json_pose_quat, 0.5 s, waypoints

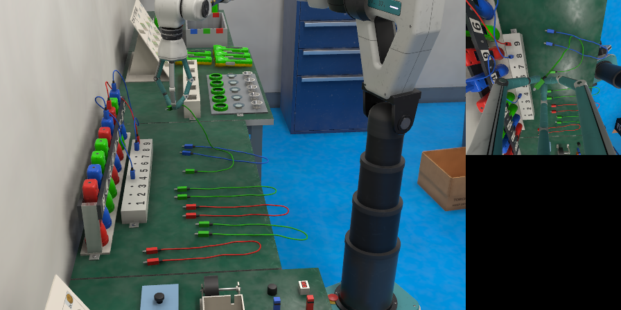R 460 -397 205, 1 -1 -100, -54 84 -1, 6, tips 0 -13 199, 6 5 198, -6 5 198. Base. Camera 1041 1111 863, -41 -79 -45, -89 46 0
{"arm": {"position": [0.460, -0.397, 0.205], "rotation": [0.004, -0.284, 0.959, -0.004], "gripper": 0.006, "thumb": [0.000, -0.013, 0.199], "index": [0.006, 0.005, 0.198], "middle": [-0.006, 0.005, 0.198]}, "base": [0.000, 0.000, 0.000]}

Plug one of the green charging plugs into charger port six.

{"arm": {"position": [0.496, -0.401, 0.252], "rotation": [0.010, -0.608, 0.786, -0.116], "gripper": 0.008, "thumb": [0.000, 0.008, 0.191], "index": [0.000, -0.011, 0.193], "middle": [0.001, -0.012, 0.192]}}
